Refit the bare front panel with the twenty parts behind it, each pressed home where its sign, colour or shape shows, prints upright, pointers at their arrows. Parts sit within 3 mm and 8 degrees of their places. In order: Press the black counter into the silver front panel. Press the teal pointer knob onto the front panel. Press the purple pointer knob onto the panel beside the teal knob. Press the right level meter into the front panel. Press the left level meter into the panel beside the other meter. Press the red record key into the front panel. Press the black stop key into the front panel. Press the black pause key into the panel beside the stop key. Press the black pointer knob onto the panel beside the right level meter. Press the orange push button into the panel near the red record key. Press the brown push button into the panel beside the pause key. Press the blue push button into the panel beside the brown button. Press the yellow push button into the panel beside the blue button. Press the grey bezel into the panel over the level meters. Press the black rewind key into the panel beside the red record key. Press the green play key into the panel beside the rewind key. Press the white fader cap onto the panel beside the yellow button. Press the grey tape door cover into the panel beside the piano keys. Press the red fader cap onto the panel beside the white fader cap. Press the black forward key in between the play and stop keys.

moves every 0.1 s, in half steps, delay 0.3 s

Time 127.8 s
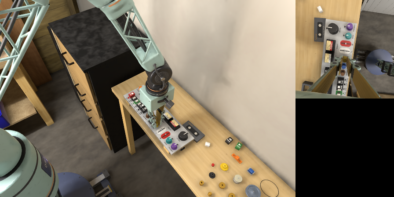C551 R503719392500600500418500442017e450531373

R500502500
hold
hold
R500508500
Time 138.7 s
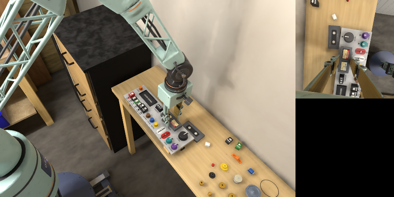C551 R522719397499600501419500442045e458538374

R498510500
R498512500
R498514500
hold
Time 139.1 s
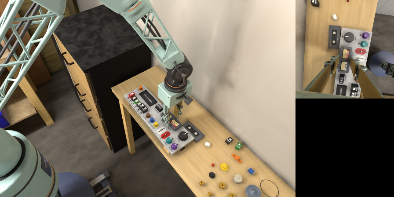C551 R522719397500600501419500442045e458538375

hold
R498504500
R498494500
R498482500
R500472500
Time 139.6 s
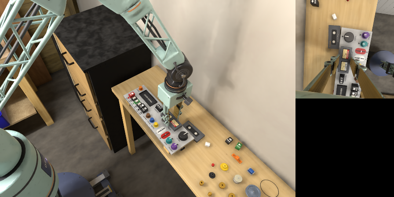C551 R521719397499600501418500442045e458538374

R500476500
R500484500
R500492500
hold
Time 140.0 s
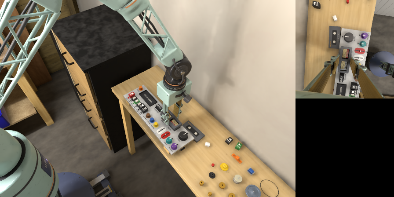C551 R521716397501600500419500442045e456536374

hold
hold
hold
hold
